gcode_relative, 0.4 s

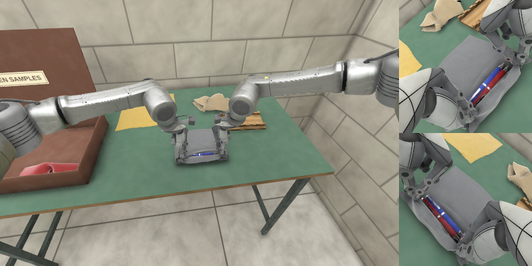R 557 -143 865, -39 0 -92, 88 28 -38, 0, tips 17 43 135, 21 53 135, 6 51 135, -11 46 60. L 558 3 865, -40 0 -92, -88 28 38, 0, tips 18 -45 134, 27 -49 134, 7 -53 136, -11 -47 60. Base. Camera 135 -10 1371, 72 -9 -69, -12 -99 0

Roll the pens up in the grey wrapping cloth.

T1 G91 G1 X20.3 Y0.1 Z-4.8 A0.1 B8.5 C-0.4 S0.0
T1 M100 (thumb) 0.0 0.1 -0.1
T2 G91 G1 X20.4 Y0.4 Z-5.3 A0.3 B7.9 C-0.2 S0.6
